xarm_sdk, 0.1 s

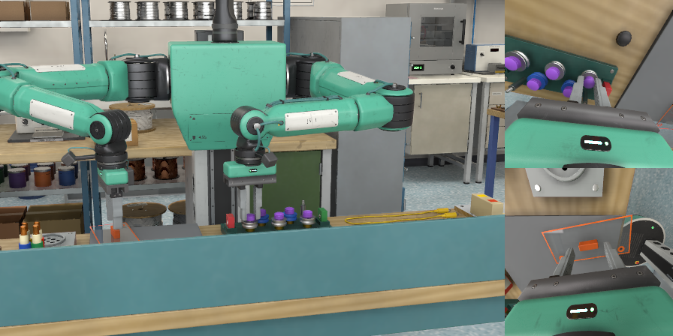R 525 -308 54, -1 0 -100, -97 -23 0, 58. L 548 -6 58, 1 0 -100, 15 -99 0, 21. Base. Camera 1965 -222 500, -96 15 -23, 15 99 0
right.set_servo_cartesian([525.3, -308.0, 53.9, 179.7, 0.1, -76.5])
right.set_gripper_position(450)
left.set_servo_cartesian([547.8, -5.8, 57.7, -179.8, -0.4, 8.7])
left.set_gripper_position(162)
base.move(0.0, 0.0, 0.0)

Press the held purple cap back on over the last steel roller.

right.set_servo_cartesian([525.5, -308.0, 53.8, 179.7, 0.1, -76.5])
left.set_servo_cartesian([548.0, -5.6, 56.5, -179.8, -0.4, 8.7])
left.set_gripper_position(278)
